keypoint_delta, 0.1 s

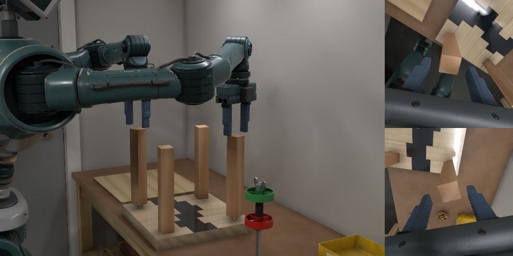R 114 272 1349, 0 100 0, 69 0 72, 58. L -153 270 1447, 0 100 0, 72 0 -69, 58. Base. Camera 549, 0 20 98, 100 0 0

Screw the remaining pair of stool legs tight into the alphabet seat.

R502522501500501498497501501 L501523499503500503498500498 B500500500
